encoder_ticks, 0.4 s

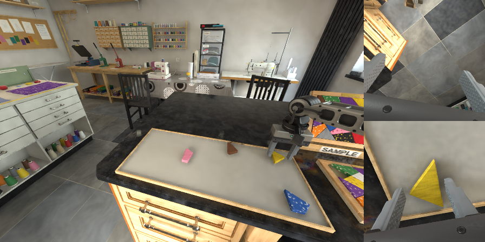R joints 91 95 -97 95 -91 84 -141, 331 -541 28, 0 0 -100, 63 77 0, 59. L joints 15 141 33 99 -24 115 -145, 218 263 433, 0 0 -100, 0 100 0, 110. Torso joints 451. Base. Head -23 31. Camera 123 -35 413, 79 -34 -51, -39 -92 0
3087,3127,940,3124,1018,3004,444,59,2216,3648,2428,3177,1772,3356,401,110,451,0,0,2048,1785,2397

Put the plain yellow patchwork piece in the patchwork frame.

3090,3128,946,3125,1019,3013,444,38,2216,3648,2428,3177,1772,3356,401,110,451,0,0,2048,1786,2397
